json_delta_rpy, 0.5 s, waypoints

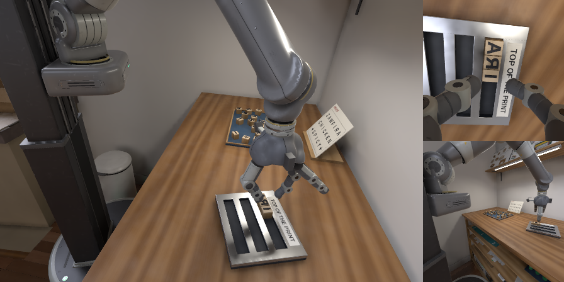R 522 -436 85, 7 -1 -100, 100 1 7, 30, tips 0 -28 176, 30 122 160, 0 26 178, -30 124 157. Base. Camera 282 -809 484, 19 83 -53, 98 -20 5

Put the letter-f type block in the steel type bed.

{"arm": {"position": {"x": 28.4, "y": 83.0, "z": 5.1}, "rotation": {"roll": 0.3, "pitch": 0.3, "yaw": 35.6}, "grip": 0.21, "thumb": {"thumb_x": 0.0, "thumb_y": -0.6, "thumb_z": -0.1}, "index": {"index_x": 0.0, "index_y": 2.4, "index_z": -2.6}, "middle": {"middle_x": 0.0, "middle_y": 0.6, "middle_z": 0.0}, "ring": {"ring_x": 0.0, "ring_y": 0.0, "ring_z": 0.3}}, "base": {"forward": 0.7, "left": 0.0, "turn_left": 0.1}}
